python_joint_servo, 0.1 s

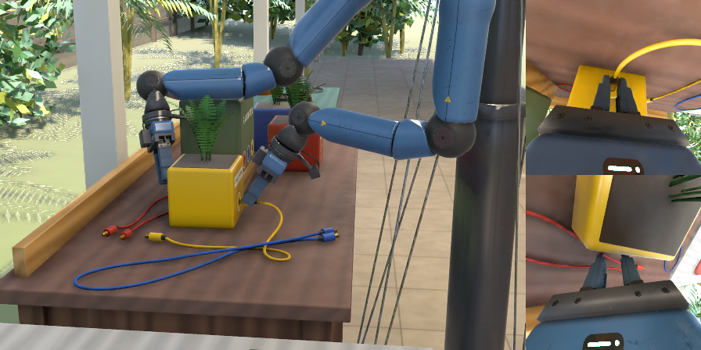R joints 1 35 55 27 -95 -10, 619 -125 913, -7 46 -89, -15 87 46, 29. L joints -42 -5 102 -14 -65 25, 438 -46 875, 53 -19 -83, 34 94 0, 16. Torso joints 760. Base. Camera 739 1531 1361, -20 -94 -26, -98 21 -1
right.servo_j([0.023, 0.613, 0.953, 0.477, -1.651, -0.174])
right.gripper.move(0.029)
left.servo_j([-0.738, -0.085, 1.772, -0.236, -1.139, 0.432])
left.gripper.move(0.016)
torso.move(0.760)
base.move(0.000, 0.000, 0.000)

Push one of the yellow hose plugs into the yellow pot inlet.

right.servo_j([0.018, 0.608, 0.946, 0.481, -1.668, -0.184])
right.gripper.move(0.030)
left.servo_j([-0.733, -0.073, 1.755, -0.245, -1.104, 0.435])
left.gripper.move(0.000)
